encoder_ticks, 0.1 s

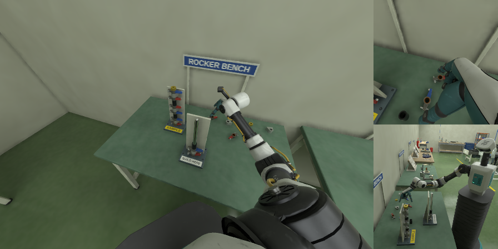R joints 19 44 94 35 -65 62, 562 -477 199, 36 39 -85, 68 -73 -4, 71, tips 15 -12 123, 15 104 124, 6 43 74, -10 40 66, -22 39 59. Torso joints 340. Base. Head -26 44. Camera 84 -42 703, 62 -32 -72, -44 -90 2
2262,2554,3114,2445,1311,2753,71,15,-12,123,15,104,124,6,43,74,-10,40,66,-22,39,59,340,0,0,2048,1748,2545

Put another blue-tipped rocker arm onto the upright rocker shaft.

2268,2498,3018,2429,1402,2681,71,15,-12,123,15,106,124,6,43,74,-10,40,66,-21,39,59,340,0,0,2048,1750,2545
